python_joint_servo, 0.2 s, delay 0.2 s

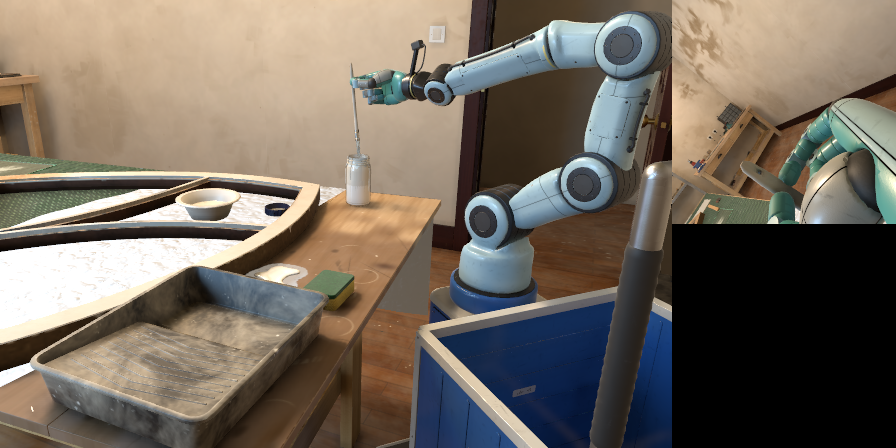R joints -19 -58 42 125 -33 -16 119, 638 217 1104, 42 90 -11, 90 -43 -2, 2, tips 21 40 128, 22 66 129, 8 53 75, -12 51 67, -26 50 60. Camera -740 768 1251, 88 -33 -34, -35 -94 0
arm.servo_j([-0.331, -1.015, 0.737, 2.183, -0.580, -0.278, 2.073])
arm.gripper.move(0.002)
arm.move_thumb(0.021, 0.040, 0.128)
arm.move_index(0.022, 0.066, 0.129)
arm.move_middle(0.008, 0.053, 0.075)
arm.move_ring(-0.012, 0.051, 0.067)
arm.move_little(-0.026, 0.050, 0.060)

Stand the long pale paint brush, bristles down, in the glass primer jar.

arm.servo_j([-0.327, -1.117, 0.954, 2.200, -0.414, -0.394, 1.900])
arm.gripper.move(0.000)
arm.move_thumb(0.022, 0.051, 0.123)
arm.move_index(0.024, 0.057, 0.124)
arm.move_ring(-0.013, 0.051, 0.067)
arm.move_little(-0.025, 0.049, 0.060)
